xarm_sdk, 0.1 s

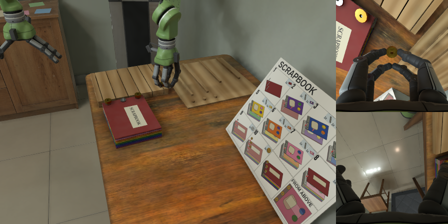R 549 -299 198, 0 0 -100, -7 100 0, 126, tips 18 -100 127, 18 103 129, -18 101 129, -18 -103 128. L 517 187 103, 0 0 -100, -82 58 0, 20, tips 18 17 146, 18 -18 147, -18 -6 143, -18 7 143. Base. Camera 1448 226 654, -81 -3 -59, -4 100 0
right.set_servo_cartesian([548.8, -299.2, 197.5, -179.8, 0.2, -175.7])
right.set_gripper_position(850)
right.move_thumb(18.5, -99.8, 127.5)
right.move_index(18.4, 102.8, 128.8)
right.move_middle(-18.4, 101.2, 129.3)
right.move_ring(-18.4, -102.5, 128.4)
left.set_servo_cartesian([516.7, 186.9, 102.6, 179.8, 0.1, -125.2])
left.set_gripper_position(132)
left.move_thumb(18.3, 17.4, 146.5)
left.move_index(18.4, -18.3, 146.7)
left.move_middle(-18.4, -6.3, 142.8)
left.move_ring(-18.4, 7.5, 142.7)
base.move(0.0, 0.0, 0.0)

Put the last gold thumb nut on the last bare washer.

right.move_thumb(18.5, -100.6, 126.7)
right.move_middle(-18.4, 101.9, 128.8)
left.set_servo_cartesian([535.8, 134.5, 109.2, 180.0, -0.3, -126.2])
left.set_gripper_position(34)
left.move_thumb(18.3, 7.8, 143.2)
left.move_index(18.4, -4.5, 142.4)
left.move_middle(-18.4, -4.4, 142.1)
left.move_ring(-18.4, 5.0, 142.0)
base.move(-0.1, 0.0, 0.0)
